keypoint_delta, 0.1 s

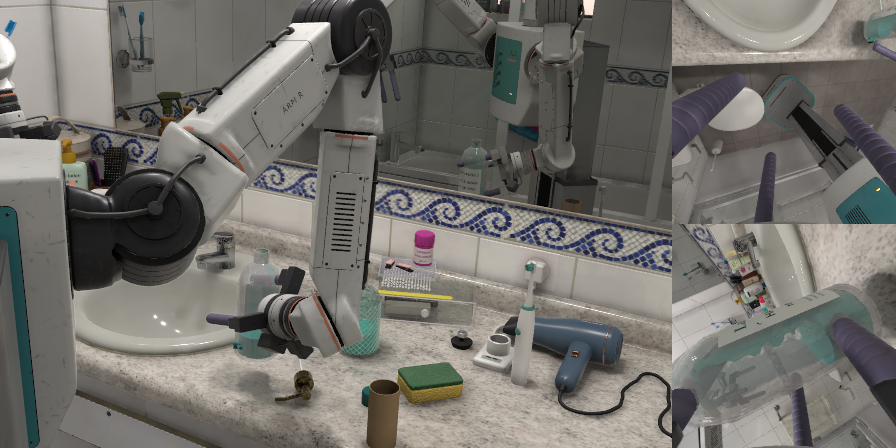R -132 567 1179, -58 32 74, 52 85 4, 100. L -488 414 1228, 27 95 -15, 92 -30 -26, 116. Camera 1551, 1 33 95, 100 -4 0

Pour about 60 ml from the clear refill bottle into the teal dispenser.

R479518493511506510514491511 L501499500
